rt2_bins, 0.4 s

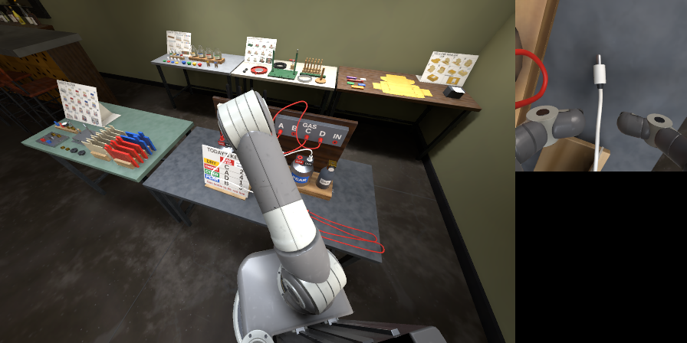R 538 -17 865, -1 -4 -100, -98 20 0, 29, tips 0 -27 158, 30 125 157, 0 25 160, -30 125 157. Base. Camera 15 142 1669, 62 -12 -77, -19 -98 0

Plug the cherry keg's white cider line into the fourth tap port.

0 130 125 93 115 132 137 207 128 128 128 128 128 128 128 128 128 128 128 128 128 128 128
